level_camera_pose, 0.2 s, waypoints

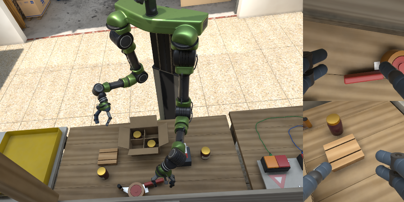R -494 1242 874, -25 68 -69, -94 0 34, 60, tips 0 -39 146, 12 38 146, -12 38 147. L -81 1289 444, -10 95 -29, -99 -12 -7, 70, tips 0 44 146, 12 -43 146, -12 -43 146. Base. Camera 2273, -9 76 64, 99 12 0
R377810469475568431406500534060t500500500i500500500m500500500 L480822361490595471401488493070t500500500i500500500m500500500 B500500500

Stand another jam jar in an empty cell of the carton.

R377810468475568431406500534059 L480823361490595471401488493071 B497487518
